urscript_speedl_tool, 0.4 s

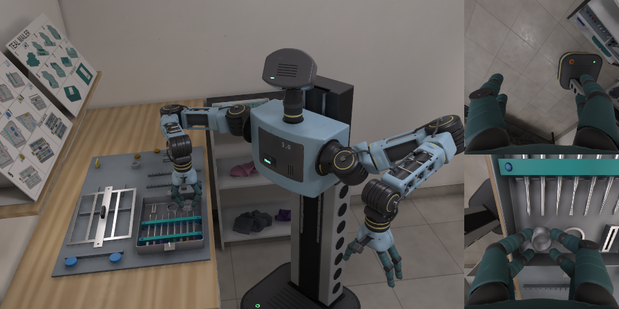R -216 937 1269, 0 100 0, -100 0 -9, 24, tips 19 -20 131, 19 20 131, -19 20 131, -19 -20 131. L 306 869 854, 0 100 0, -68 0 73, 112, tips 19 66 131, 19 -66 131, -19 -66 131, -19 66 131. Base. Camera 980, -3 51 86, 100 6 0

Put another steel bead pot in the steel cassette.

speedl(in_tool([0.001, 0.000, -0.073, 0.00, 0.00, 0.00]), a=5) # right
rq_move(191) # right
set_thumb([-0.003, -0.006, 0.000]) # right
set_index([0.000, 0.005, 0.000]) # right
set_middle([0.000, 0.005, 0.000]) # right
set_ring([0.000, -0.007, 0.000]) # right
speedl(in_tool([0.000, 0.000, 0.000, 0.00, 0.00, 0.00]), a=5) # left
rq_move(0) # left
set_thumb([0.000, 0.000, 0.000]) # left
set_index([0.000, 0.000, 0.000]) # left
set_middle([0.000, 0.000, 0.000]) # left
set_ring([0.000, 0.000, 0.000]) # left
set_base([0.000, 0.000, 0.000])
